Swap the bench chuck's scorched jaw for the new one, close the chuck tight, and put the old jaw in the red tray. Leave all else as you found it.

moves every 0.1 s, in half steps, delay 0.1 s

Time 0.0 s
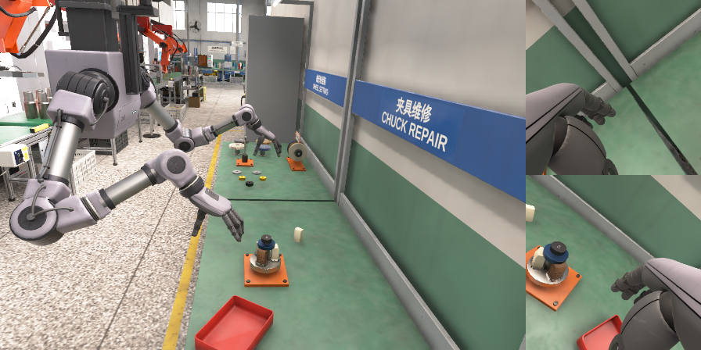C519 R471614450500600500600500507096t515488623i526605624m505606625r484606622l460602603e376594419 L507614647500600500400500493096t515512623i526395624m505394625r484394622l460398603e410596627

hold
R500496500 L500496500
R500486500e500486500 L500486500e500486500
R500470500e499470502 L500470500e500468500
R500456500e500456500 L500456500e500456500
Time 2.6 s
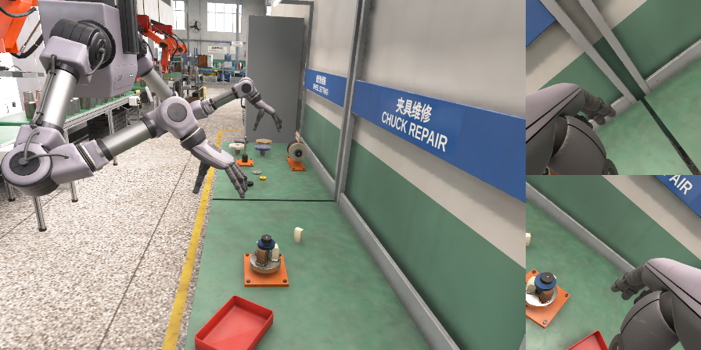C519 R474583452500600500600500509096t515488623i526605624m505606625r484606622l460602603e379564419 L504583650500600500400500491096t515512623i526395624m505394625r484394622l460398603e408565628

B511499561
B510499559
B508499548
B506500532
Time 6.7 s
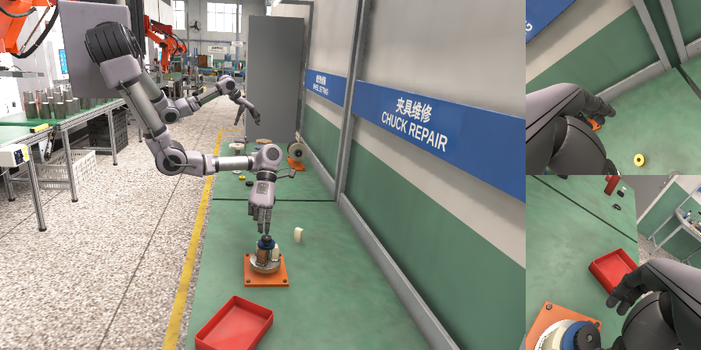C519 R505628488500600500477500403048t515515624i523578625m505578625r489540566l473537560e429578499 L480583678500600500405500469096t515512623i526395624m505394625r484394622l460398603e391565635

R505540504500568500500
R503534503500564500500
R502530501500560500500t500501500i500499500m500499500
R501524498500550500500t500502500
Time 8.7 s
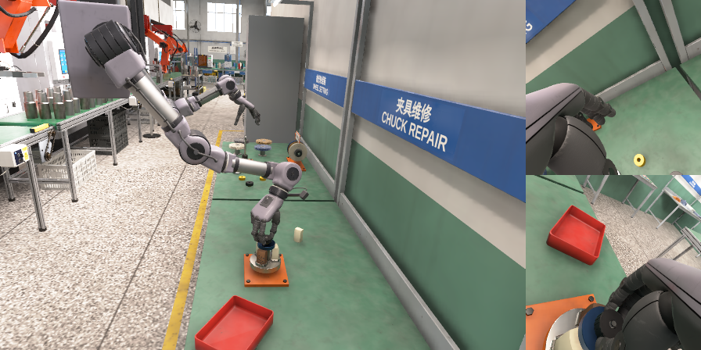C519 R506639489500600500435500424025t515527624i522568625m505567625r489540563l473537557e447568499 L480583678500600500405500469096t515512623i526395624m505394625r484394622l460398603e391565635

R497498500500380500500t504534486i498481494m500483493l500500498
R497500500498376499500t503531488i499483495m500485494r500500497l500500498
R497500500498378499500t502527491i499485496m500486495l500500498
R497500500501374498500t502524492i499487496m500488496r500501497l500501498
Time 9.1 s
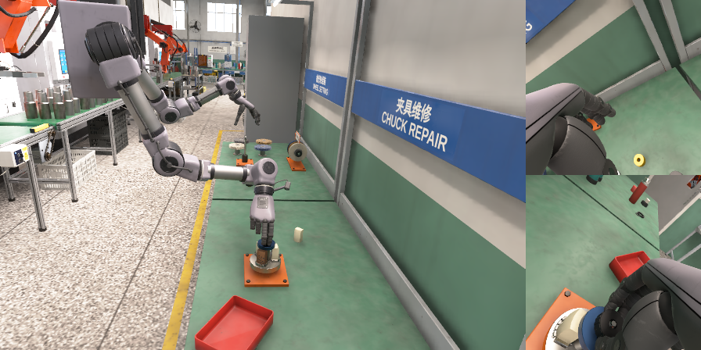C519 R506639489499600500513500401025t515527624i522568625m505567625r489541560l473537555e427579499 L480583678500600500405500469096t515512623i526395624m505394625r484394622l460398603e391565635

R498500499501376498500t501521493i499488496m500489496l500501498
R498500499501376498500t501519494i499488497m500490496r500501498l500501498
R498500499501378498500i499489497r500501498l500501498
R498500499501376498500t501521494i499487497m500489496
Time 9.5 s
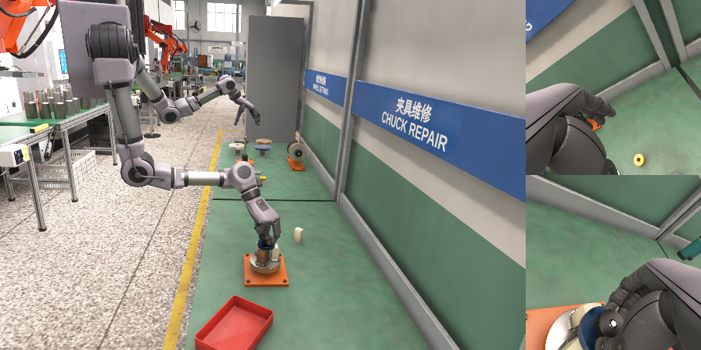C519 R506639488499600500585501447026t516527624i522568625m505567625r488542557l473539552e407584489 L480583678500600500405500469096t515512623i526395624m505394625r484394622l460398603e391565635

R498500499501378498500t501523492i499486496m500488495r500501499l500501499
R498500499503378500500t502526491i499484496m500486495l500501499
R500500497503376500500
R500500497502374501500t502527490i499484495m500486494
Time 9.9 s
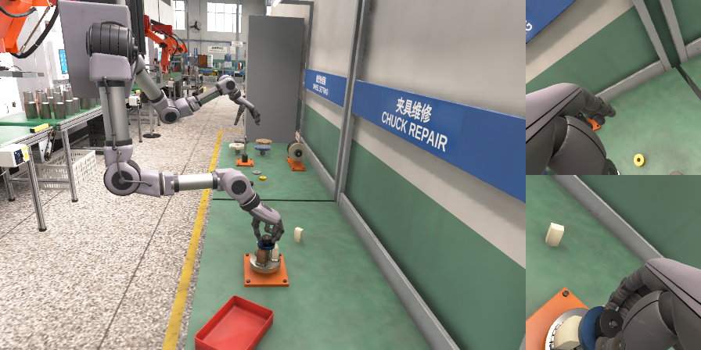C519 R506639488500600499595500532026t515527624i522568625m505567625r488543556l472540551e403584471 L480583678500600500405500469096t515512623i526395624m505394625r484394622l460398603e391565635

R498500499503378503500t502527491
R500498497503378503500t501526491i499485495
R500498497503378503500m500487495
R501498498503376503500t502525492i499486496m500488495
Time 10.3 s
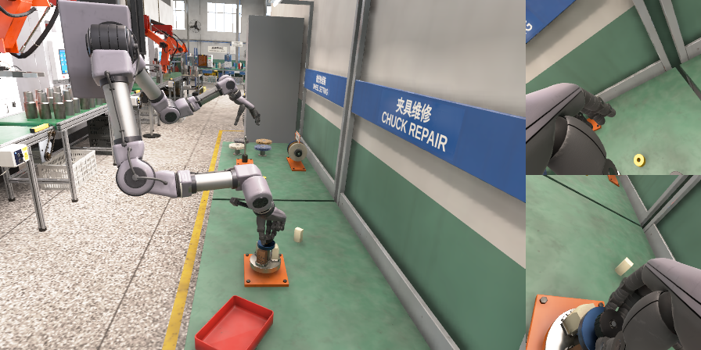C519 R506639488501600499536501593026t515527624i522568625m505567625r488543556l472540551e418579455 L480583678500600500405500469096t515512623i526395624m505394625r484394622l460398603e391565635

R501498498500374503500t502524492
R501498498500374503500
R501498498500376503500
R500498500500376503500t502521493i499487496m500489496
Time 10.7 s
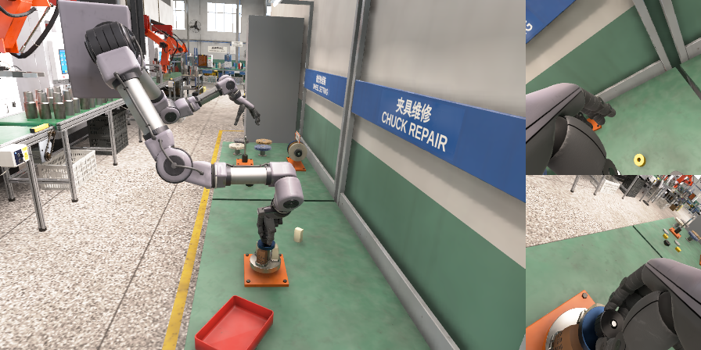C519 R506639488501600500450501587026t515527624i522568625m505567625r488543556l472540551e441573465 L480583678500600500405500469096t515512623i526395624m505394625r484394622l460398603e391565635

R500498500497394503500t501510498i500494499m500495499
R500498500497416503500t500499500i500501500m500499500
R500498500499452502500m500501500
R500498500499482502500
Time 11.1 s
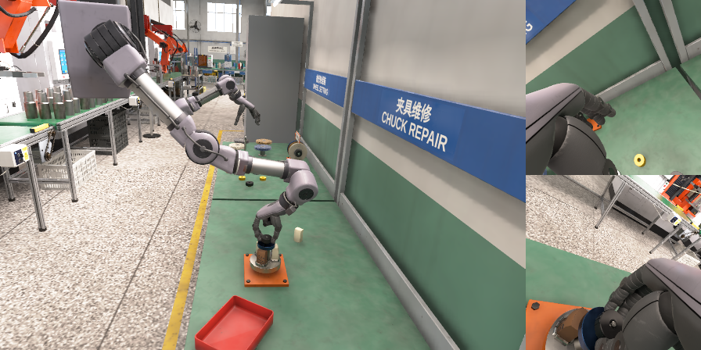C519 R506639488500600501407500536029t515525624i522569625m505568625r488543556l472540551e456564483 L480583678500600500405500469096t515512623i526395624m505394625r484394622l460398603e391565635

R498498499499516502500t499500500i500501500m500501500
R500500500499544502500t500499500i500502500m500502500
R500500497500574500500t500494500i501506500m500505500r500499502l500499501
R498500499500604500500t501494500i500504500m500505500r500499505l500499504
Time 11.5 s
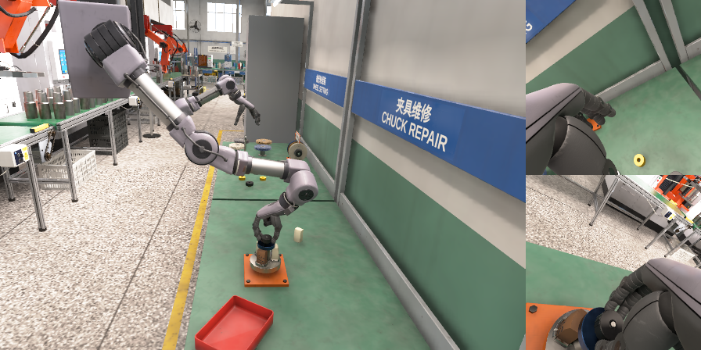C519 R506639488500600500414500551032t514524624i523571625m505570625r488543556l472540551e456564482 L480583678500600500405500469096t515512623i526395624m505394625r484394622l460398603e391565635

R497500497500618500500t500496500i500502500m500503500r500497506l501498506
R497500500503624500500t500499500r500498506l500499506
R499500502503626500500r500499505l500499504
R497500500503624500500t500501500r500500504l500500503
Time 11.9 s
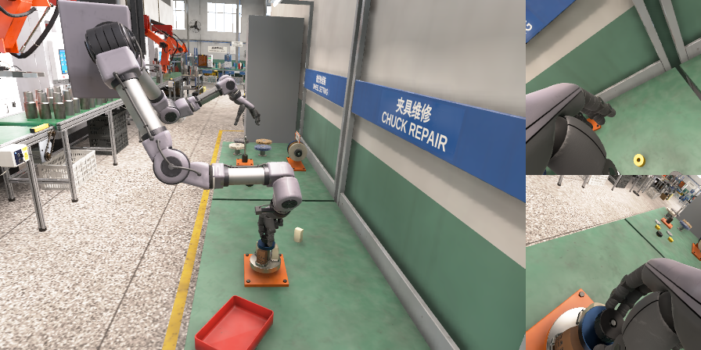C519 R506639488500600499479501598041t515519624i523574625m505574625r489540563l473538557e439573464 L480583678500600500405500469096t515512623i526395624m505394625r484394622l460398603e391565635

R497500500501626498500
R497500503503624497500l500500501
R499500504503624497500
R497500503501624498500
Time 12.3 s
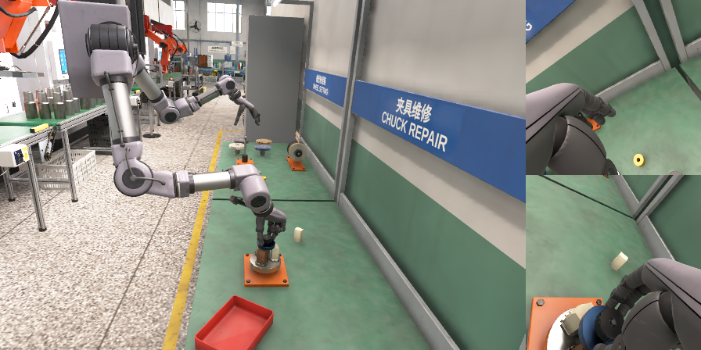C519 R506639488499600499563501578040t515520624i523574625m505574625r489540566l473538559e417579456 L480583678500600500405500469096t515512623i526395624m505394625r484394622l460398603e391565635

R499498502500626497500
R500498503500624497500
R502500504498624499500
R502500504497626500500
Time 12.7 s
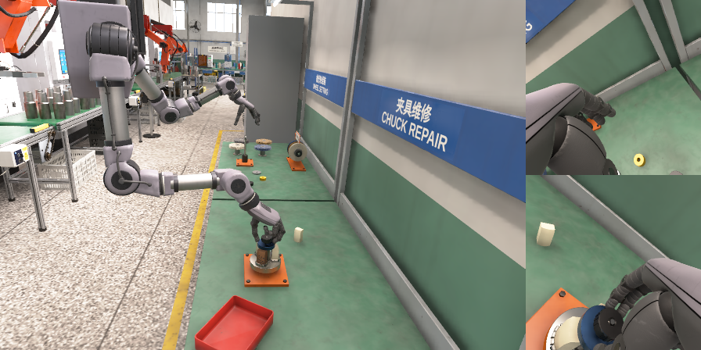C519 R506639488499600501600501500040t515520624i523574625m505574625r489540566l473538559e402584471 L480583678500600500405500469096t515512623i526395624m505394625r484394622l460398603e391565635

R502500504496624499500
R502500504496622499500
R500500503497624500500
R503498503497624500500
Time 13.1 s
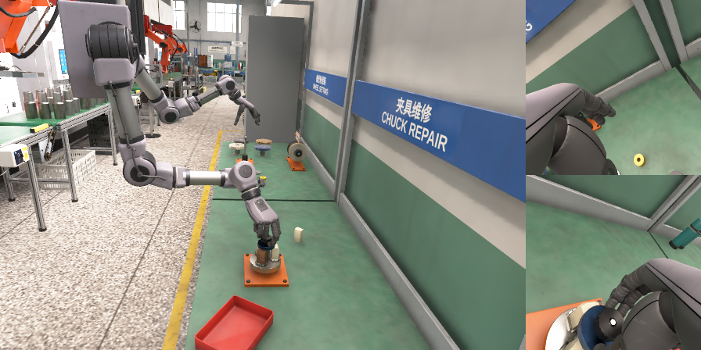C519 R506639489499600501564501423040t515520624i523574625m505574625r489540566l473538559e408584490 L480583678500600500405500469096t515512623i526395624m505394625r484394622l460398603e391565635

R503498500497626500500
R503496500499626502500i500499500m500499500
R503498500499624502500t500501500
R503496500499626502500t501509499i500495499m500495499r500500499l500500499
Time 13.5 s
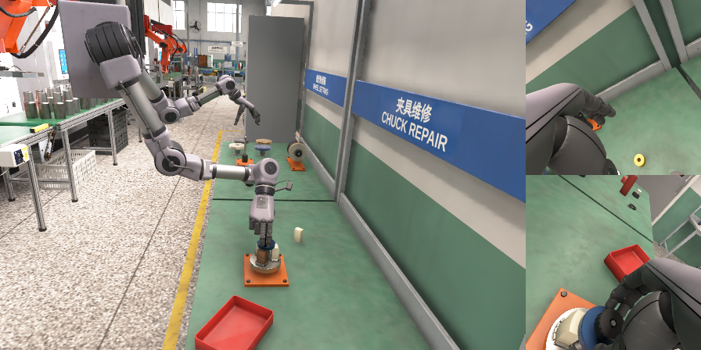C519 R506639489501600501481501402039t515520624i523574625m505574625r489540566l473538559e428578499 L480583678500600500405500469096t515512623i526395624m505394625r484394622l460398603e391565635

R500496500499610504500t500502500i500498500m500498500r500500501l500500501
R498496499499584504500t500503500i500496500m500495500
R498498499500552503500t499502500i500496500m500496500r500500501l500500501
Ri500495500m500495500
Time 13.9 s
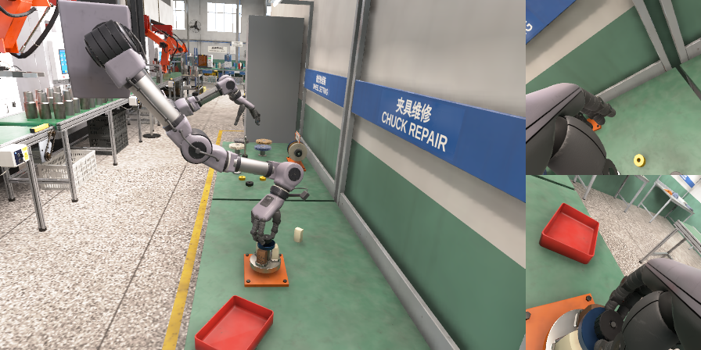C519 R506639489500600500423500437031t515524624i523570625m505569625r489540567l473538560e448568499 L480583678500600500405500469096t515512623i526395624m505394625r484394622l460398603e391565635

Rt501504499i500498499m500498499r500500499l500500499
Rt503520495i499492498m500491497r500500497l500500498
Rt504534487i499485495m500485493l500500497
R500500500500482500500i499484495r500500497
